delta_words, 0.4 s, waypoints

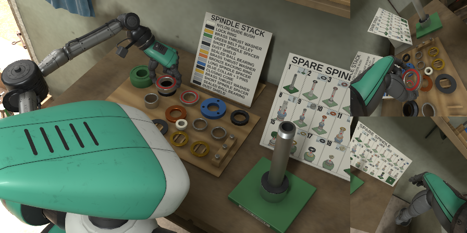R 430 645 445, 1 100 2, 59 -2 81, 96, tips 15 -12 123, 21 106 124, 4 106 125, -13 107 122, -28 104 102. L -70 884 942, 1 100 0, -95 2 31, 40, tips 16 -9 124, 16 -84 126, 6 -45 63, -10 -42 56, -22 -42 51. Base. Camera 1050, -4 74 67, 100 5 0

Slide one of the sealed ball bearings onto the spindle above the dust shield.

R right 0 L right 101 up 71 near 83 ccw 2 close 15t501478497i502522497m500500500r500501501l501501501 B500500500
